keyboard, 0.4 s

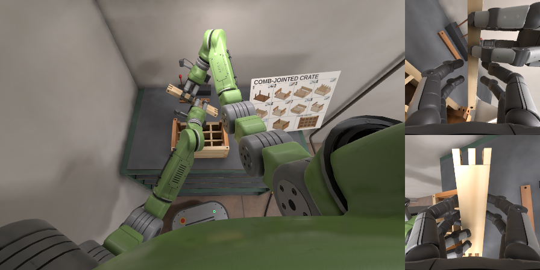R -74 575 512, -48 82 -31, 5 38 93, 43, tips 18 -29 146, 18 31 146, -18 30 146, -18 -29 146. L -22 601 478, 6 39 92, 48 -82 32, 32, tips 18 24 147, 18 -24 146, -18 -24 147, -18 24 147. Base. Head -15 62. Camera 791, 0 88 47, 100 0 0

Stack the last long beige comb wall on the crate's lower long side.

R> x15 L> x15 thumb 0 -7 0 index 0 7 0 middle 0 7 0 ring 0 -7 0
